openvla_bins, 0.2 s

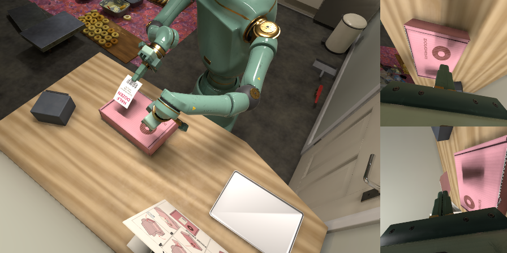R -213 -186 892, -59 80 -9, 15 22 96, 0. L -140 -17 840, -40 22 89, -63 63 -45, 0. Base. Camera 873, 8 -52 -85

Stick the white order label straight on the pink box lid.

144 156 123 130 132 130 0 136 139 119 129 126 125 0 128 128 128
